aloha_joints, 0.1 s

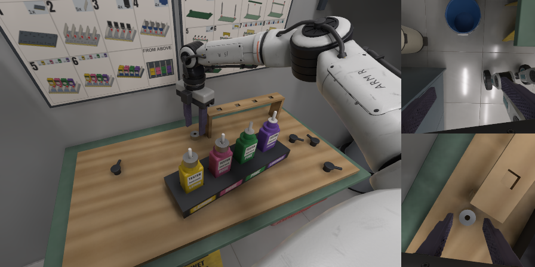R joints 102 33 -121 60 -69 75 98, 595 -305 70, 0 0 -100, -97 -24 0, 59. L joints 126 102 -122 143 -92 97 -137, 250 360 98, 0 0 -100, 0 -100 0, 128. Torso joints 390. Base. Head -32 42. Camera 141 -44 507, 63 -40 -67, -53 -85 0
[2.198, 1.777, -2.132, 2.494, -1.599, 1.700, -2.391, 1.00, 1.777, 0.572, -2.104, 1.042, -1.196, 1.305, 1.705, 0.46, 0.390, 0.000, 0.000, 0.000, -0.559, 0.730]

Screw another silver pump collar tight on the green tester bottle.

[2.198, 1.777, -2.132, 2.494, -1.599, 1.700, -2.391, 1.00, 1.741, 0.563, -2.105, 1.026, -1.203, 1.276, 1.701, 0.46, 0.390, 0.000, 0.000, 0.000, -0.558, 0.729]
